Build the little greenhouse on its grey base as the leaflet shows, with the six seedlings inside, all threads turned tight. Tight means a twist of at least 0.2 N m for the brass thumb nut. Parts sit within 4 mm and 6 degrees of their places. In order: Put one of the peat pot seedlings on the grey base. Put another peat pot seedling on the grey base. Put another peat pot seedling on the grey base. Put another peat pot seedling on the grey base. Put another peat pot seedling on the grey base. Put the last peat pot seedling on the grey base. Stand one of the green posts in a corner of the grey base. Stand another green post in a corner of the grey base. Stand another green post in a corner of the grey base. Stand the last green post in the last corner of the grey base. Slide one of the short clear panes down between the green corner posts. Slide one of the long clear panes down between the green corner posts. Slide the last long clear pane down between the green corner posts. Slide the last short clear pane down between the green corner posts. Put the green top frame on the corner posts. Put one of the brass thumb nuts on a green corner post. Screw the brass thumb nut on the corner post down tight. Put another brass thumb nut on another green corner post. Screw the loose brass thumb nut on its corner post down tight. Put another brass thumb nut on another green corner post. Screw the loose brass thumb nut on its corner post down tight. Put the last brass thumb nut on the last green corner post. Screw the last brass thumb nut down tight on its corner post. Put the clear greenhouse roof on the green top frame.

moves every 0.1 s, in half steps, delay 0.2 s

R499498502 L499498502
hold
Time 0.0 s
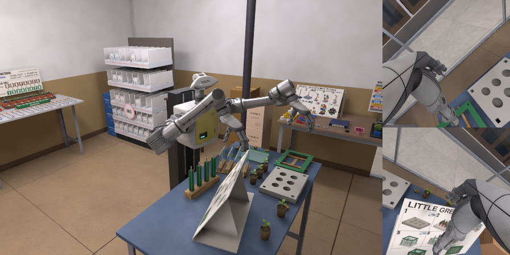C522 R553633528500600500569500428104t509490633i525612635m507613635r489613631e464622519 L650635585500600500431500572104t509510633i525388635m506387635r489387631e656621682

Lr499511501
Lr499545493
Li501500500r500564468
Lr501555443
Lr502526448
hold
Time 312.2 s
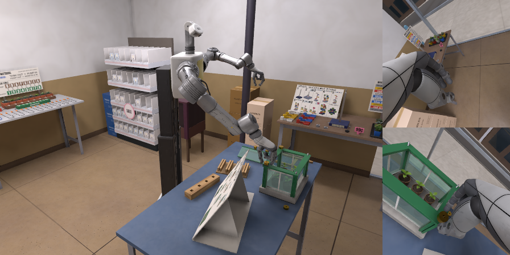C522 R597666544500600500587500451017t515527634i517574636m507547580r489543571e502567536 L637617779500600500400500501018t516466634i526432635m507432635r489456571e545561840

hold
R499500502500500500500t501505500i500494500
R499500502500504500500t500499500
R497500501500512500500t501507498i501492498r500500499
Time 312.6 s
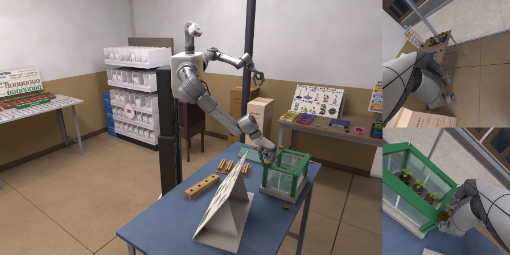C522 R597667544500600500588500452011t515531635i517569636m507547580r489543571e502568536 L637617779500600500400500501018t516466634i526432635m507432635r489456571e545561840

R497500501500532500500t501515495i502485495m500500497r500500497
R497500501500556500500t502522493i503481493e529516504
R499498502500574500500t502520493m500500496r500500497
R500498500499582502500t502521494i503481493m500500497r500500497
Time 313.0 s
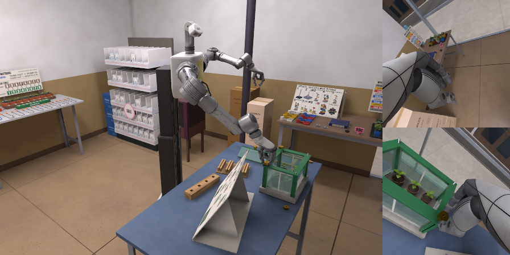C522 R597667543501600501569500427008t516532634i517567635m507547577r489543568e505570537 L637617779500600500400500501018t516466634i526432635m507432635r489456571e545561840

R500498500499586502500t502520494m500500497r500500497
R499498502499588502500t502520493m500500497r500500497e565536518
R499498502499588502500t502521493m500500497r500501497
R499498502499588502500t502521493m500500497r500501497
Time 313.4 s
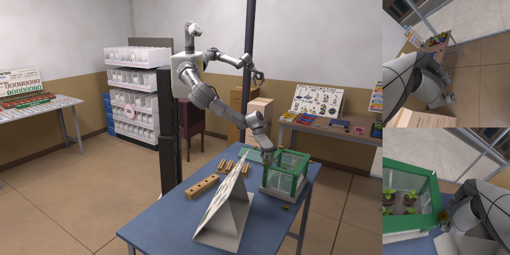C522 R597667543501600501511501401008t516532634i517567635m507547574r489543565e516577539 L637617779500600500400500501018t516466634i526432635m507432635r489456571e546561840

R499498502498588504500t502521493m500500497r500501497e567534528
R497498501498582504500t502521493m500500497
R499498502499552502500t501520494m500500497r500501498
Rt501520494m500501498
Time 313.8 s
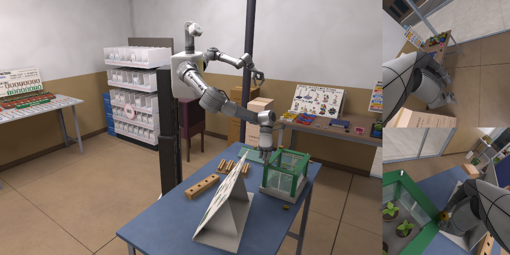C522 R597667544501600500457501410008t516532634i517567635m507547570r489545562e528584544 L637617779500600500400500501018t516466634i526432635m507432635r489456571e545561840

Rt501520493m500501498r500502499
Rt501521493
R498498499t501521493
Rt501516496i502486496
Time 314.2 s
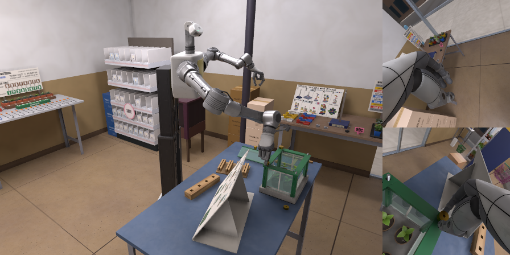C522 R597667544501600500450500413009t516532634i517567635m507548567r489547560e530585545 L637617779500600500400500501018t516466634i526432635m507432635r489456571e545561840

Rt500505499i501495499
R498498499t500499500i500501500
R498496499500498500500
R498494499500492500500t500499500
R498494499500470500500i500500499
R498496499500446500500t500497500i500502500
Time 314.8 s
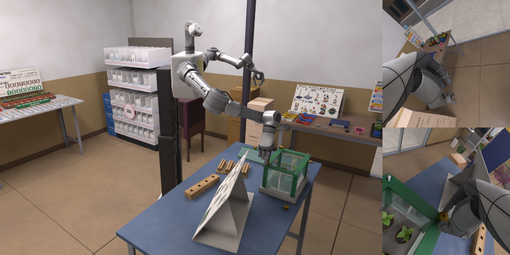C522 R598666544500600500455500411012t515530634i516569636m507548567r489547560e529584545 L637617779500600500400500501018t516466634i526432635m507432635r489456571e545561840

R497498501500426500500t500496500i500505500e457472480
R496498500501412498500t500496499
R496498500501408498500m500500501r500499501
R497500501501408498500t500501500m500499506r500498505
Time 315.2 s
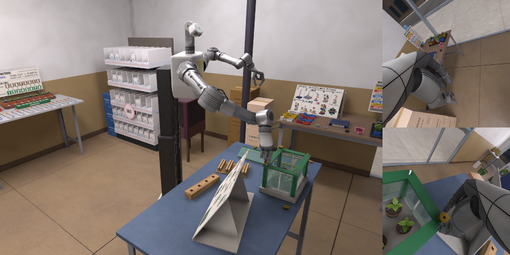C522 R598666544500600500511500401018t515526634i516573635m507548567r489547560e520579541 L637617779500600500400500501018t516466634i526432635m507432635r489456571e545561840

R497500501501408498500r500499506e443460484
R498498499502408496500m499500506r500499506
R498498499502410496500m499500507r500499506
R496498500501422498500
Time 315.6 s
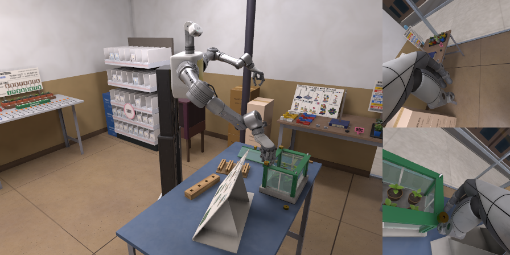C522 R598666544499600500571500430017t515527634i517574635m507548574r489545567e508571537 L637617779500600500400500501018t516466634i526432635m507432635r489456571e545561840

R496498500503452499500m500499504r500499503
R496498500504482497500m500500502
Rr500500501
R500498500r500500501
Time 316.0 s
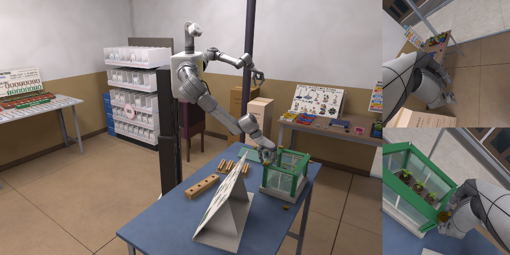C522 R597666544500600500589500454017t515528634i517574635m507547579r489544571e502567536 L637617779500600500400500501018t516466634i526432635m507432635r489456571e545561840

Rt500501500i499498500m500500501
R499502502t501505500i500495500
R497504501
R497502501i500494500
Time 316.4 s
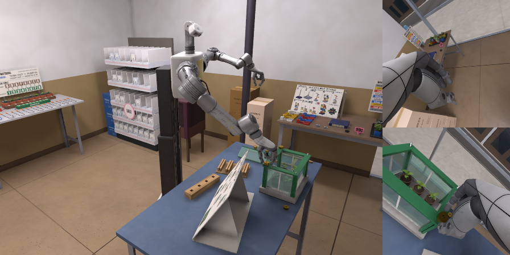C522 R598666544500600501589500454015t515529634i516573636m507547580r489544571e502567536 L637617779500600500400500501018t516466634i526432635m507432635r489456571e545561840

Rt500504500i500495500
R499500502500502500500t500500499i500499500
R499500502500510500500t500508498i501492498m500500499r500500499
R497500501500532500500t501515495i502485495m500500496r500500497
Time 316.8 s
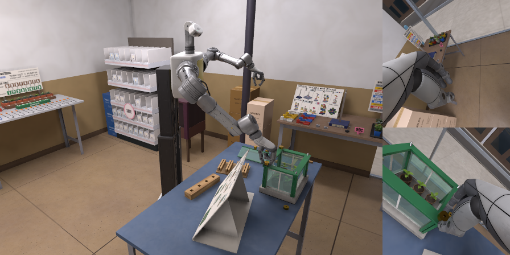C522 R598667544500600501588500452011t515531634i516569636m507547580r489544571e502568536 L637617779500600500400500501018t516466634i526432635m507432635r489456571e545561840

R497498501500556500500t502520494i503481493e529518504
R499498502500576500500t502520494m500500496r500500497
R499498502499588502500t502521494i503482494m500500497r500500497
R499498502499594502500t502521494m500500497r500500497e564540515
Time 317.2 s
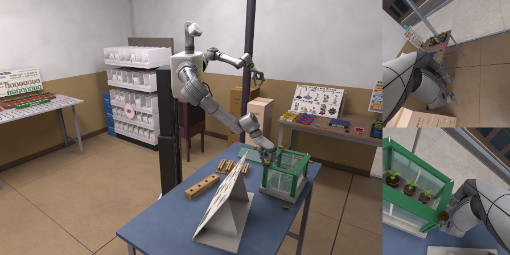C522 R597667544501600501558500418008t516532634i517567635m507547576r489544568e507572537 L637617779500600500400500501018t516466634i526432635m507432635r489456571e546561840

R500498500499594502500t502521494m500500497r500500497
R500498500498594504500t502520493i503482493m500500497r500500497
R499498502498596504500t502520493m500500497r500501497e577536529
R499498502499596502500t502520493m500500497r500501497
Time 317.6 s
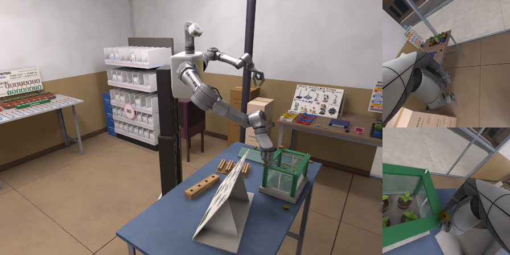C522 R597667544501600501500501400008t516533634i517567635m507547573r489544565e520580540 L637617779500600500400500501018t516466634i526432635m507432635r489456571e546561840

R499498502499588502500t502520494m500500497
R499498502500554504500t502520494m500501497r500501498
R500498500499520502500t502520494
Rt502520494m500501499r500501499
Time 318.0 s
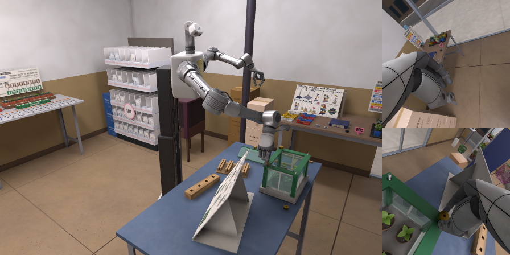C522 R597667544501600501445501416008t516533634i517567635m507547569r489545562e530586545 L638617779500600500400500501018t516466634i526432635m507432635r489456571e545561840

Rt501519494r499501499
Rt501515496i502486496
R498498499t500505499i500495499r500499500
Rt500499500i500501500r501499501
R498496499500498500500
